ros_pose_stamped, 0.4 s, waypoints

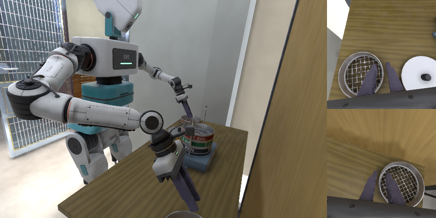R 623 -356 842, 56 3 -83, 6 -100 0, 26. L 437 367 842, 50 4 -87, 6 -100 0, 26. Base. Camera 657 -741 1224, -34 89 -30, 92 38 7
right_pose: {position: {x: 0.6230, y: -0.3564, z: 0.8420}, orientation: {x: -0.956, y: -0.028, z: -0.293, w: 0.010}}
right_gripper: {position: 0.0256}
left_pose: {position: {x: 0.4365, y: 0.3671, z: 0.8421}, orientation: {x: -0.966, y: -0.030, z: -0.257, w: 0.010}}
left_gripper: {position: 0.0259}
base: {forward: 0.0000, left: 0.0000, turn_left: 0.000}

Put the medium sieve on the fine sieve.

right_pose: {position: {x: 0.6236, y: -0.3550, z: 0.7920}, orientation: {x: -0.956, y: -0.028, z: -0.293, w: 0.009}}
left_pose: {position: {x: 0.4366, y: 0.3671, z: 0.8420}, orientation: {x: -0.966, y: -0.030, z: -0.257, w: 0.010}}
base: {forward: 0.0001, left: -0.0001, turn_left: 0.000}
